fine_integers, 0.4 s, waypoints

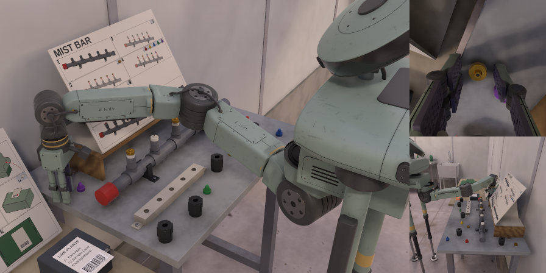R 812 195 19, -1 0 -100, 43 -90 0, 38. Base. Camera -32 819 798, 46 -71 -53, -84 -55 0
81250,19523,1856,-30630,-6847,71,3817,0,0,0

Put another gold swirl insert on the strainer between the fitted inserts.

81257,19518,1868,-30652,-6689,30,1388,-17,-28,-1
